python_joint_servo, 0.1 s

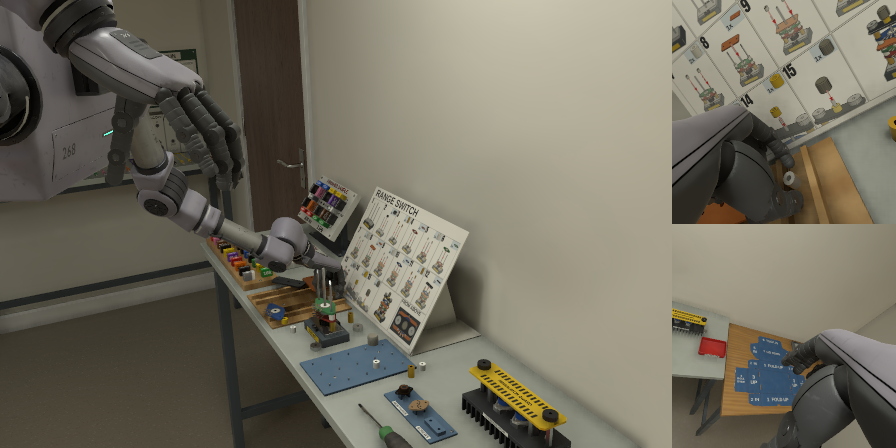R joints 33 99 135 -87 81 -135, 325 -310 599, 0 0 -100, 100 0 0, 96, tips 15 -12 123, 26 105 124, 5 106 125, -16 106 122, -40 102 103. L joints -11 33 63 2 -25 54, 338 617 16, 2 2 -100, -75 -66 -3, 13, tips 15 -27 125, 22 -66 126, 5 -44 75, -11 -40 66, -27 -38 59. Torso joints 768. Base. Camera 554 -887 752, -12 94 -33, 99 11 -4
right.servo_j([0.571, 1.724, 2.350, -1.514, 1.410, -2.361])
right.gripper.move(0.096)
right.move_thumb(0.015, -0.012, 0.123)
right.move_index(0.026, 0.105, 0.124)
right.move_middle(0.005, 0.106, 0.125)
right.move_ring(-0.016, 0.106, 0.122)
right.move_little(-0.040, 0.102, 0.103)
left.servo_j([-0.200, 0.575, 1.097, 0.043, -0.433, 0.938])
left.gripper.move(0.013)
left.move_thumb(0.015, -0.027, 0.125)
left.move_index(0.022, -0.066, 0.126)
left.move_middle(0.005, -0.044, 0.075)
left.move_ring(-0.011, -0.040, 0.066)
left.move_little(-0.027, -0.038, 0.059)
torso.move(0.768)
base.move(0.000, 0.000, 0.000)

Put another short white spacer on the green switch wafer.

left.servo_j([-0.200, 0.574, 1.096, 0.042, -0.432, 0.939])
left.gripper.move(0.005)
left.move_thumb(0.015, -0.033, 0.125)
left.move_index(0.022, -0.061, 0.126)
